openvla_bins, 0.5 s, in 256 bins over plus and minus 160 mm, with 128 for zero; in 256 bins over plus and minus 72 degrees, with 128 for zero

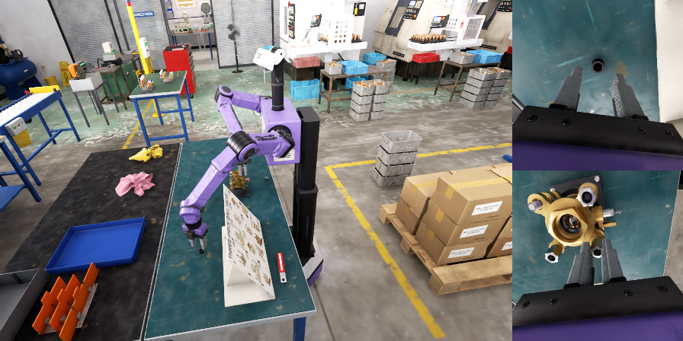R -71 13 1474, 6 83 55, 99 -10 6, 16. L -254 330 1205, 6 83 55, 93 16 -34, 44. Base. Camera 982, -6 -83 -55

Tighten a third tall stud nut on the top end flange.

128 128 128 132 183 164 0 128 128 128 128 128 128 120 128 128 128
